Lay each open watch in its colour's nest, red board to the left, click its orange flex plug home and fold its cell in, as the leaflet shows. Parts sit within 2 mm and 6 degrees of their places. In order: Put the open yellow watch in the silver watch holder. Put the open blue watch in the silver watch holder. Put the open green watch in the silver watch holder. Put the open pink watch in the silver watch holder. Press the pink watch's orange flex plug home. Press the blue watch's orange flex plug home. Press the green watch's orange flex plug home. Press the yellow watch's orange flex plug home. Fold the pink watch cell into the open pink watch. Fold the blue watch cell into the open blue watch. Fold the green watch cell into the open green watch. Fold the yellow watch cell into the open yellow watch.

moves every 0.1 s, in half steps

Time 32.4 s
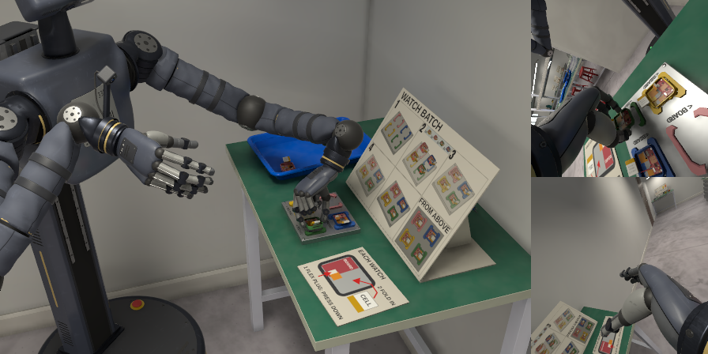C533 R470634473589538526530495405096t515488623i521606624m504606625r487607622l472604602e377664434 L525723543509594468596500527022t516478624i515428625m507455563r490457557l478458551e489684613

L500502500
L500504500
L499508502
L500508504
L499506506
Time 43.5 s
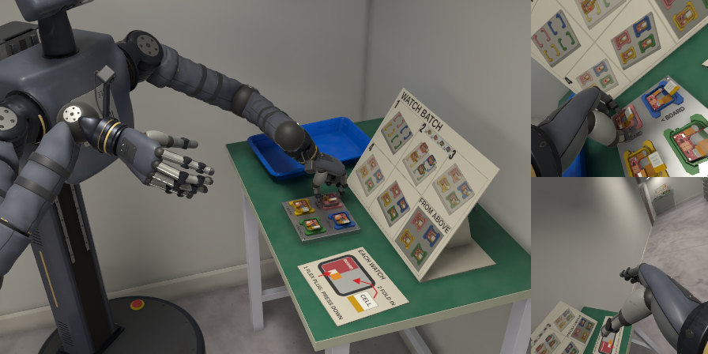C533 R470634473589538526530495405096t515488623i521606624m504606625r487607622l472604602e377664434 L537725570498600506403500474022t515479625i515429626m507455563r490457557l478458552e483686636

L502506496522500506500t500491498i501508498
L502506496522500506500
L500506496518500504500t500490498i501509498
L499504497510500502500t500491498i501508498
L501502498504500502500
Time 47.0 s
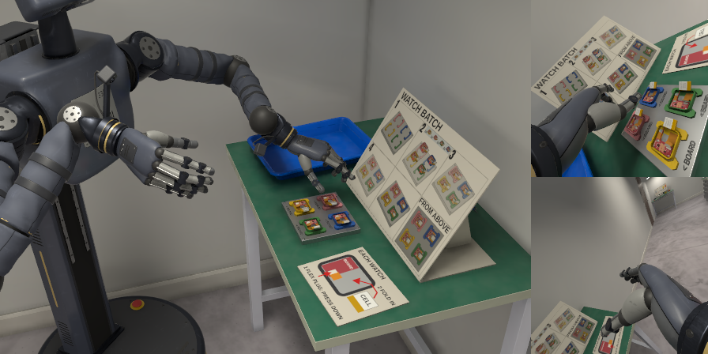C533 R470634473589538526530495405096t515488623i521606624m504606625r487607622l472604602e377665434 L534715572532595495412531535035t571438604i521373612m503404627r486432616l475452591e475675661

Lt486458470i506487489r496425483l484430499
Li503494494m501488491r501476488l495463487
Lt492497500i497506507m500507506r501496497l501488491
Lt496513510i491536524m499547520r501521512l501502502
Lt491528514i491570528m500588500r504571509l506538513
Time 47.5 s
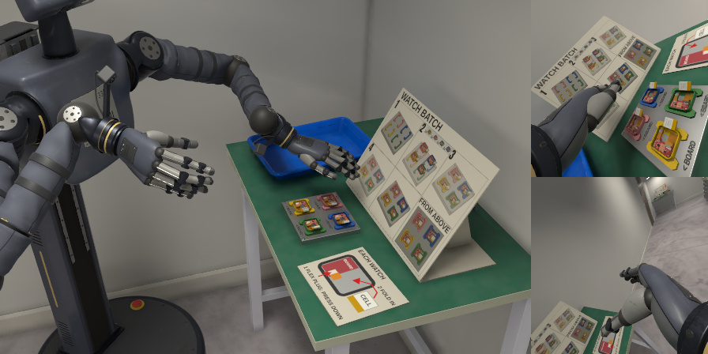C533 R470634473589538526530495405096t515488623i521606624m504606625r487607622l472604602e377665434 L534714572532595495412531535017t556400579i522370611m504367618r483368608l460383591e475675661

Lt480541509i496579515m502588467r506592474l515572495
Lt469545496i499552502m503554453r506568449l516568467
Lm502517469r502525455l504537459
Lt487517495i499507498r501503481l505509476
Li500503499m500501494r500500495l504500494
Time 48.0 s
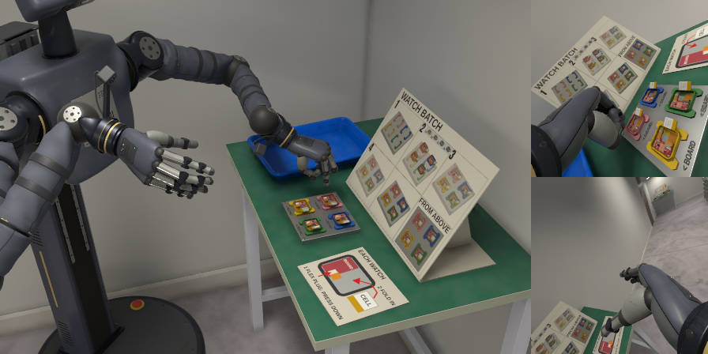C533 R470634473589538526530495405096t515488623i521606624m504606625r487607622l472604602e377665434 L534714572532595495412531535000t524454581i517448626m506457578r490460567l476462563e475675661

L500502500t497502499i500505498l502500496
L501516498m500500497
L501534498i501504499
L500540500i500501500
L500536500e496508498
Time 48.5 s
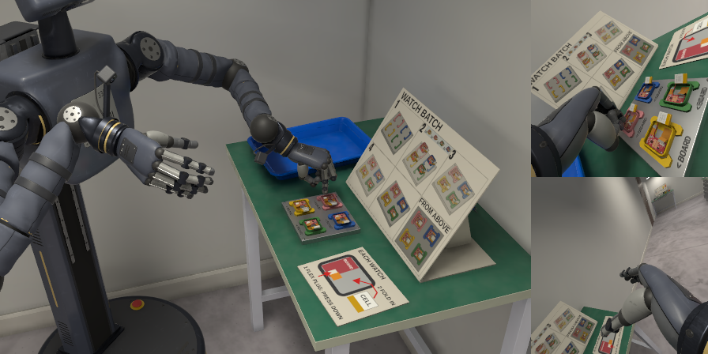C533 R470634473589538526530495405096t515488623i521606624m504606625r487607622l472604602e377665434 L534721572532595495412531535000t521455580i517452624m506457575r490460566l478462560e474677661

L500530500
L500522500
L499516502
L500506500
L501486498
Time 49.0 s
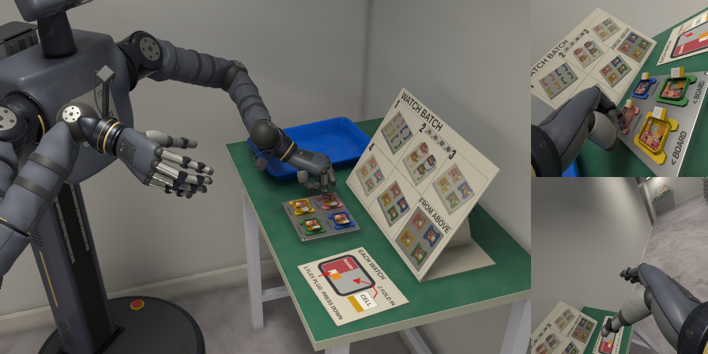C533 R469634473589538526530495405096t515488623i521606624m504606625r487607622l472604602e377664434 L534724572532594495412532535000t521455580i517452624m506457575r490460566l478462560e474678660

L502466492500500500500
L509460467
L516472439
L523488418
L525502414
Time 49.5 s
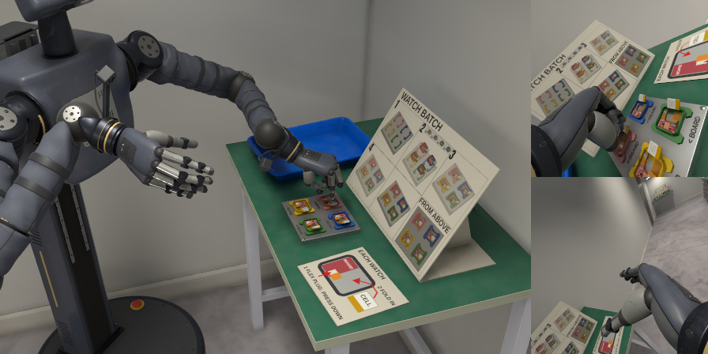C533 R470634473589538526530495405096t515488623i521606624m504606625r487607622l472604602e377664434 L538718557532595495412532535000t521455580i517452624m506457574r490460566l478462560e479682650

L516520441e517522440
L508534473
L502534492
L498528499
L500516500i500501500
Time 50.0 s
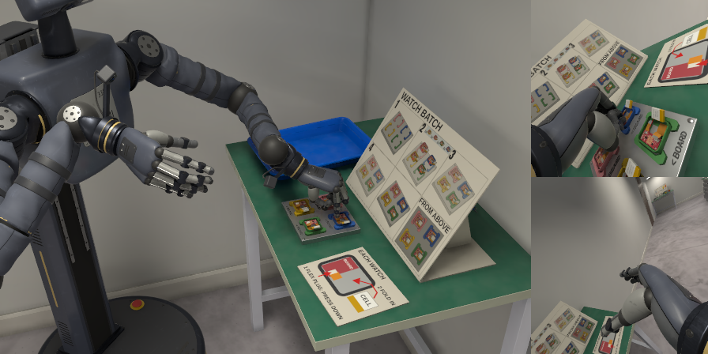C533 R470634473589538526530495405096t515488623i521606624m504606625r487607622l472604602e377664434 L540724551533594495412532534000t521455580i517452624m506457574r490460566l478462560e481687641

L500506500
L498486499i500499500
L492466498
L471460491
L443472484
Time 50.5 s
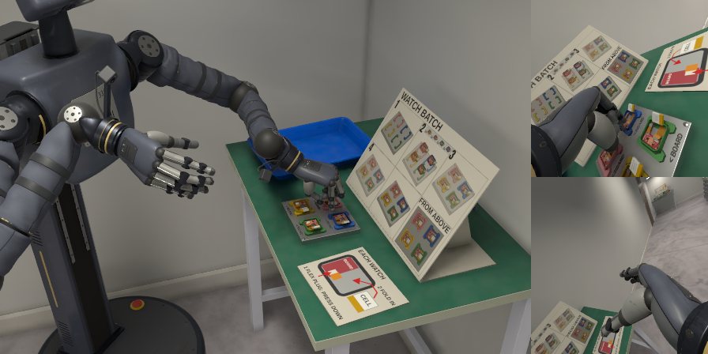C533 R470634473589538526530495405096t515488623i521606624m504606625r487607622l472604602e377664434 L535718550532594495412532535000t521456580i518454624m506457574r490460566l478462560e481686641

L426488479i500498501e496512489
L423504479e493518486
L447522486e490520489
L475536493
L492536498
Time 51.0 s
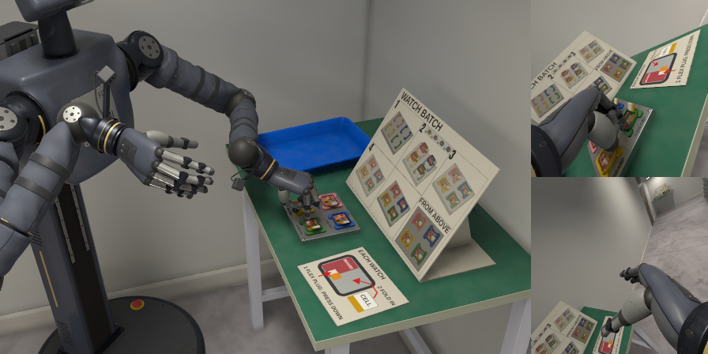C533 R470634473589538526530495405096t515488623i521606624m504606625r487607622l472604602e377664434 L521723546532594495412532535000t521456580i518452625m506457574r490460566l478462560e479691639

L498526499
L500516500
L500506500i499500500
L499486502
L500464509
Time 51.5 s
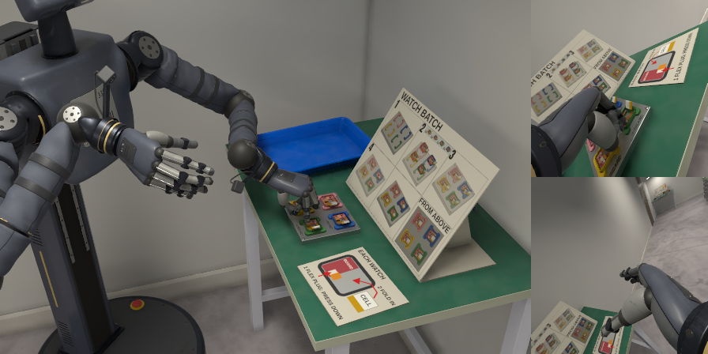C533 R470634473589538526530495405096t515488623i521606624m504606625r487607622l472604602e377665434 L521722547532594495412532535000t521456580i517452625m506457574r490460566l478462560e478691639

L493460534
L482472562
L475488581e481460582
L478502585
L484522559
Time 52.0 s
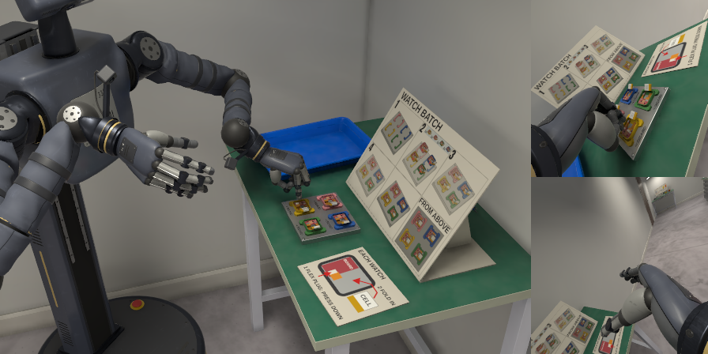C533 R470634473589538527530495405096t515488623i521606624m504606625r487607622l472604602e377664434 L517718563533594495412532535000t521456580i517452625m506457574r490460566l478462560e475683655

L492536527
L498536510
L501528503
L500516500
L500506500i500499500
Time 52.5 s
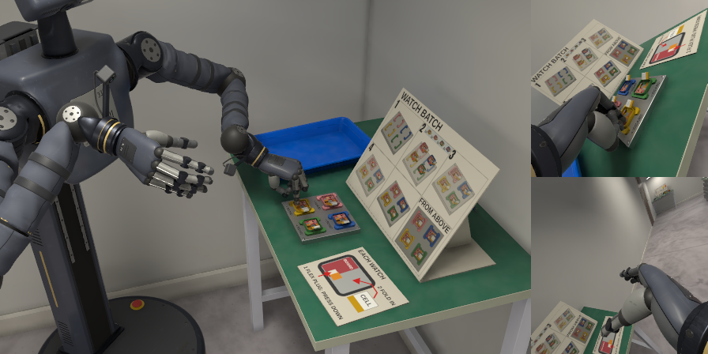C533 R470634473589538526530495405096t515488623i521606624m504606625r487607622l472604602e377664434 L516724567533594495412533534000t521456580i517452625m506457574r490460566l478462560e472683659

L504488497
L514468493505502503500
L543458485510508502500
L569462475514510502500i500498501
L585474469516512503500e544484454
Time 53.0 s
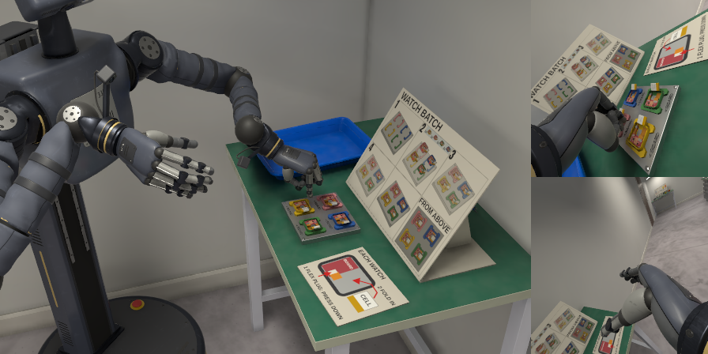C533 R470634473589538526530495405096t515488623i521606624m504606625r487607622l472604602e377664434 L524717564531595500413528540000t521456580i518454624m506457574r490460566l478462560e477681655

L587488470515512505500e542484453
L568496477514510504500
L543502485510508502500
L519502493
hold
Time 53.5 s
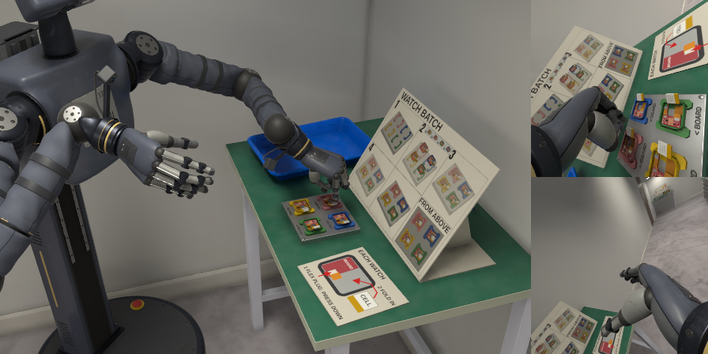C533 R470634473589538526530495405096t515488623i521606624m504606625r487607622l472604602e378665434 L540716559528596508416521550000t521456580i518452625m506457574r490460566l478462560e484678646

hold
L500500500500500500500
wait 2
L497518501
L497538501
L499544502
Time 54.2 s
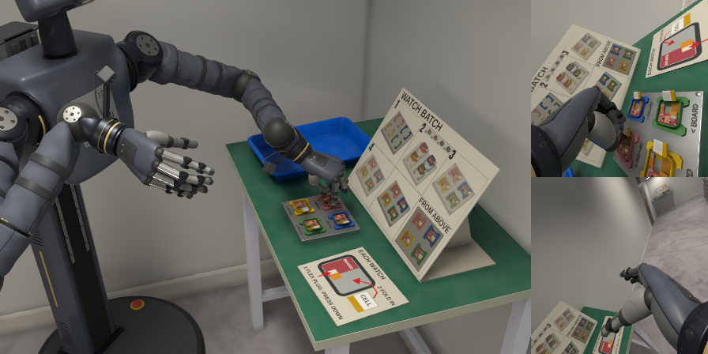C533 R470634473589538526530495405096t515488623i521606624m504606625r487607622l472604602e377665434 L539720559528596508416521550000t521456580i518452625m506457574r490460566l478462560e483680646

L500532504
L497510512
L495490520
L493484525
L492488527
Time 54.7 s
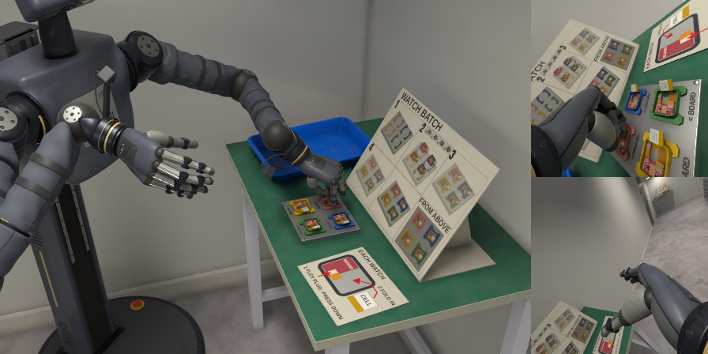C533 R470634473589538526530495405096t515488623i521606624m504606625r487607622l472604602e377665434 L538722562528596508416521550000t521456580i518452625m506457574r490460566l478462560e481680649

L492496527
L492506527
L495514520
L498518514
L497512505
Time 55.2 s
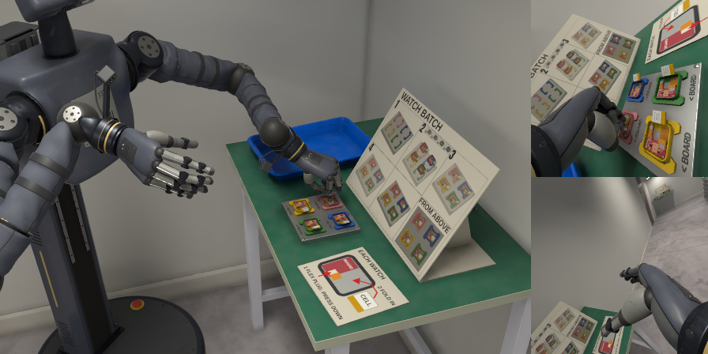C533 R470634473589538526530495405096t515488623i521606624m504606625r487607622l472604602e377665434 L537724568528596508416521550000t521456580i518452625m506457574r490460566l478462560e479678655

L500502500
L502482496
L503460488
L512460459e524498463
L519478427e532514431
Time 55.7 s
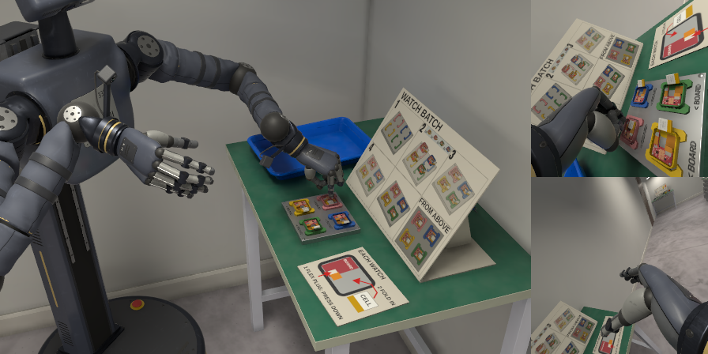C533 R470634473589538526530495405096t515488623i521606624m504606625r487607622l472604602e377665434 L538718565528596508416521550000t521456580i518452625m506457574r490460566l478462560e481677651

L526490402e535522406
L531498393
L526506406
L518516433
L509528467
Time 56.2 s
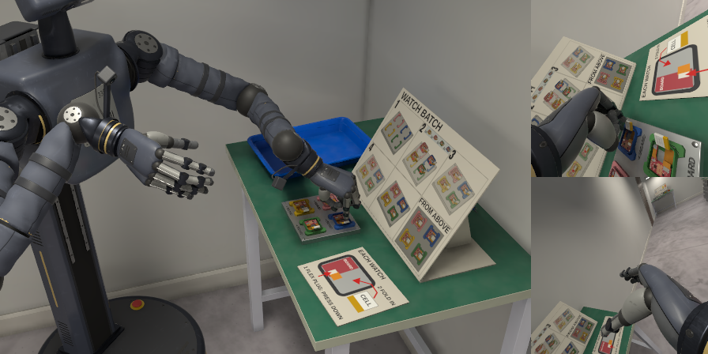C533 R470634473589538526530495405096t515488623i521606624m504606625r487607622l472604602e377664434 L544719540528596508416520550000t521456580i518452625m506457574r490460566l478462560e488683627

L502536492
L498520510
L495498520
L493488525
L492490527
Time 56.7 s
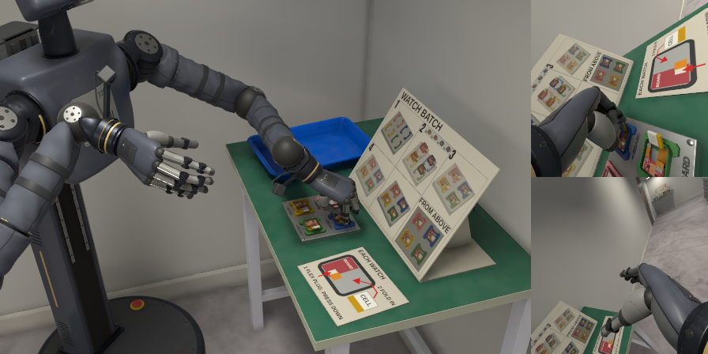C533 R470634473589538526530495405096t515488623i521606624m504606625r487607622l472604602e377664434 L544722542528596508416521550000t521456580i518452625m506457574r490460566l478462560e487684629

L494496528
L494506528
L493514519
L497518512
L498512504
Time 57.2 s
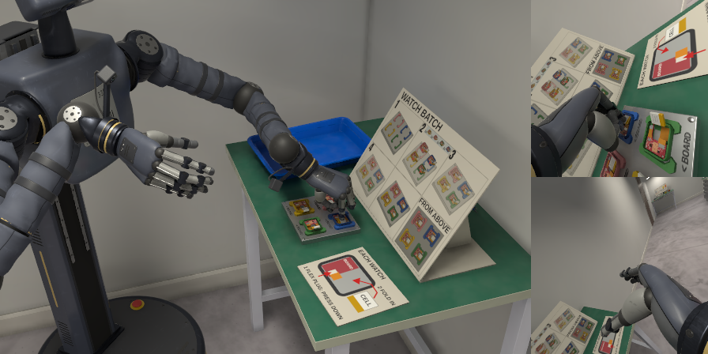C533 R470634473589538526530495405096t515488623i521606624m504606625r487607622l472604602e377664434 L542724548528596508416521550000t521456580i518452625m506457574r490460566l478462560e485684635

L499502502
L496482498
L491460491e512484497
L469460472e513490482
L447478453
